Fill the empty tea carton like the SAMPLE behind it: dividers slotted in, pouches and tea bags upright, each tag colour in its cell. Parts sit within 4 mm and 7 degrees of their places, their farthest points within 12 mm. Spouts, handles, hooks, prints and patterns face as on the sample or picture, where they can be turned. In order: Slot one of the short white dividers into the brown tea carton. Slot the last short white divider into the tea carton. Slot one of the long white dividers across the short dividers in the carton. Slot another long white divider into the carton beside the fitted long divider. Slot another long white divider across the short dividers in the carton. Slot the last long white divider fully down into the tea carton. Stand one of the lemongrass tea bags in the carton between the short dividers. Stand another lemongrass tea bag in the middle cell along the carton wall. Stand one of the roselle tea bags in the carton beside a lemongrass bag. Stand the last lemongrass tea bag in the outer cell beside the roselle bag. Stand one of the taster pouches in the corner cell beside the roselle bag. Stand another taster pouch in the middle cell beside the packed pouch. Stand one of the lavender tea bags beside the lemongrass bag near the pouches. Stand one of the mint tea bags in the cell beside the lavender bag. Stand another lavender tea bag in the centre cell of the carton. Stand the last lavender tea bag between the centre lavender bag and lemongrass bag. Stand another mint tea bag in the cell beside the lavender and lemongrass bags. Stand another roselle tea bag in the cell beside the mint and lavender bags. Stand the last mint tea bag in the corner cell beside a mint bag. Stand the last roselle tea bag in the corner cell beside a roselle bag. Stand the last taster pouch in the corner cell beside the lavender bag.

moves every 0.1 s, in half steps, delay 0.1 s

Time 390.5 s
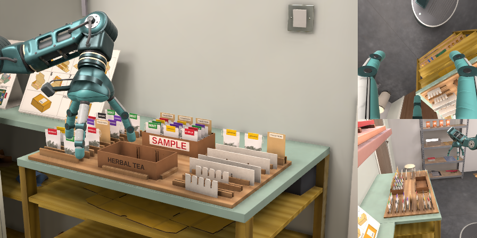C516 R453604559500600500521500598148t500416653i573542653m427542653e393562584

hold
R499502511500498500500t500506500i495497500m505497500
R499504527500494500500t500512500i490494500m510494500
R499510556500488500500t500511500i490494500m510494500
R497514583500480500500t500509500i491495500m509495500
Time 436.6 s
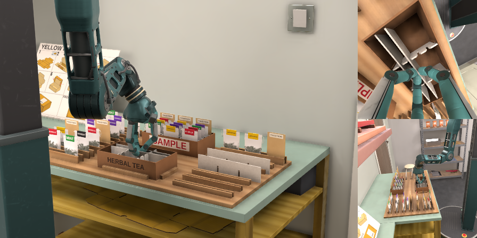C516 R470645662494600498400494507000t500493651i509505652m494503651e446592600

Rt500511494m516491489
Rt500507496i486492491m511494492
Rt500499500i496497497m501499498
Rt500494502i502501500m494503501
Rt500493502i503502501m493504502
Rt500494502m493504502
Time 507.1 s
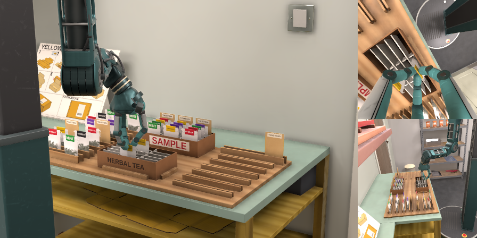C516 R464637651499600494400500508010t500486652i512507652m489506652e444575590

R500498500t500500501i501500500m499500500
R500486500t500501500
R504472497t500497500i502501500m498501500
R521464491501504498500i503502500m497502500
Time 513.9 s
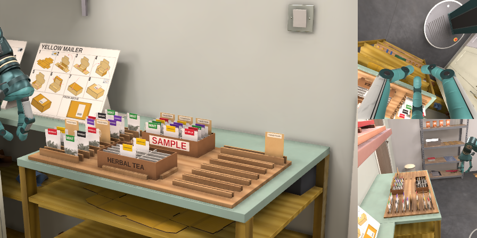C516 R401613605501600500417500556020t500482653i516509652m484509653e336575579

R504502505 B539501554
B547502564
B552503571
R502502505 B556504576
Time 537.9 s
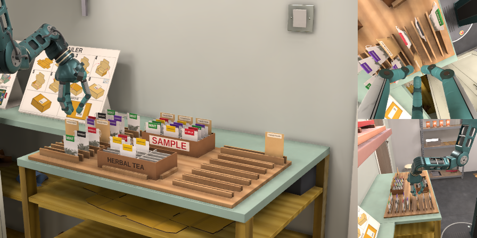C516 R413625711500600499400500502019t500482652i516509652m484509653e381572648

hold
hold
hold
R504512497
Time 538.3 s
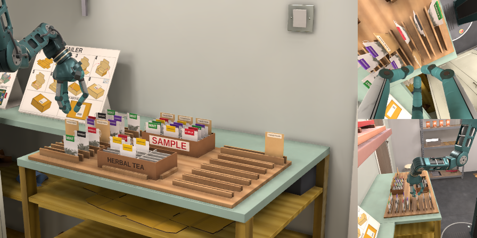C516 R413625712500600499400500502019t500482652i516509652m484509653e381572648

R507524495503502499500
R508536493
R506540494t500503500i498499500m503498500
R502534496t500505500i496498500m505497500
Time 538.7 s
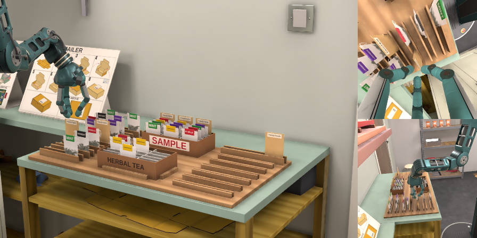C516 R414631711500600500400500503019t500482652i516509652m484509653e381572647

R500524500t500505500
Rt500505500i496498500m505497500
R499502502t500505500i496498500m505497500
Rt500505500i496498500m505497500
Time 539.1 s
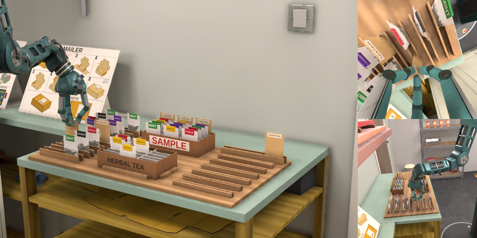C516 R414635711500600500400500503008t500488652i512507652m490506653e381572647

Rt500505500i496497500m505497500
Rt500502499i497498498m503498498
Rt500505496i491495494m508495494
Rt500509494i486492491m513493491
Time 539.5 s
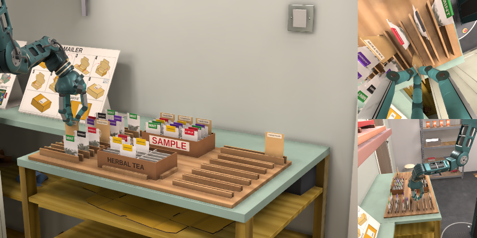C516 R414635711500600500400500503003t500491653i510506653m493504653e381572647

Rt500510494i486492491m513492491
R500498500t500509495
R500484500
R500468500
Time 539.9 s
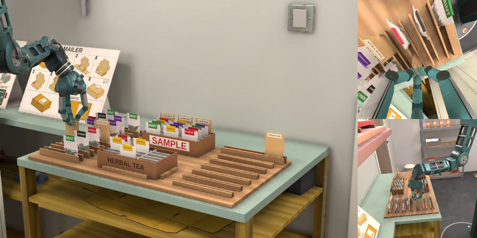C516 R414635711500600500400500503000t500493651i509505652m494503652e381572647

R500452500
R501438498
R500432500
R503436499
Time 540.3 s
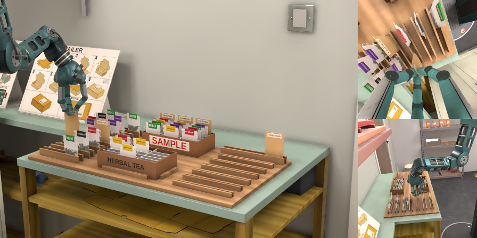C516 R414623710500600500400500503000t500493651i509505652m494503652e381572647

R515446490
R530458478497502501500
R553476463
R573492451497502501500
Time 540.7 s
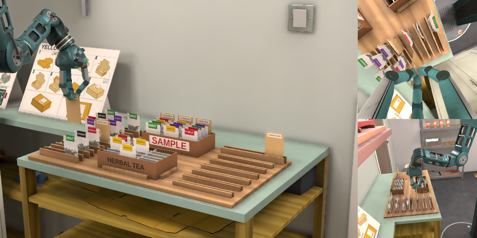C516 R419612707500600500400500504000t500493651i509505652m494503652e383572647

R582500443
R585502442497500501500
R583502441496500500500
R582500443496502498500
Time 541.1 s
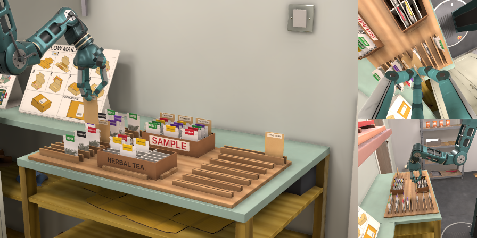C516 R437612695499600498400499504000t500493651i509505652m494503652e387573642

R582500443496502498500
R581500444
R574506449
R560512458498502499500
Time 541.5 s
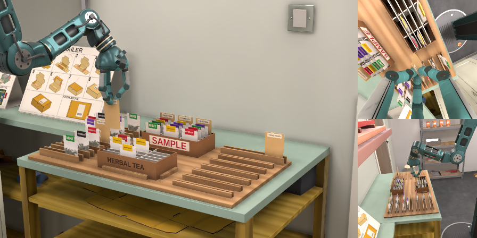C516 R454613683499600496400499505000t500493651i509505652m494503652e393572641

R537528475
R515538490498500499500
R502530496
R500514500
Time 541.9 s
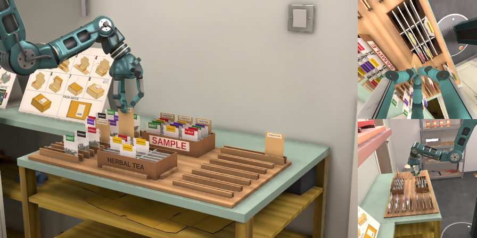C516 R461619678499600495400499506000t500493651i509505652m494503652e394572640

R499504502
hold
hold
R498506499503500499500
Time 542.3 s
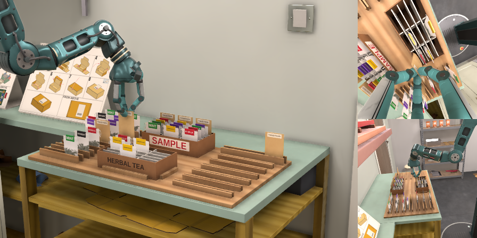C516 R461620678499600495400499506000t500493651i509505652m494503652e394572640

R497514496505498498500
R497522496505498498500
R499526497
R500536500
